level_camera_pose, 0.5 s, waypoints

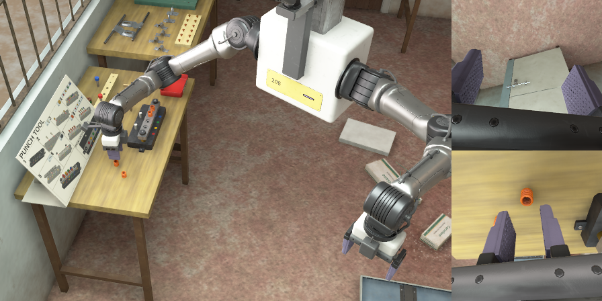R -353 1361 1380, 0 100 0, 7 0 100, 32. L 332 991 694, 0 100 0, 78 0 -62, 94. Base. Camera 1428, 2 70 72, 100 -2 0
R412840595500600500507500600032 L583748424500600500578500438094 B500500500

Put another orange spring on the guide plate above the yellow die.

R412853595501600500516500599032
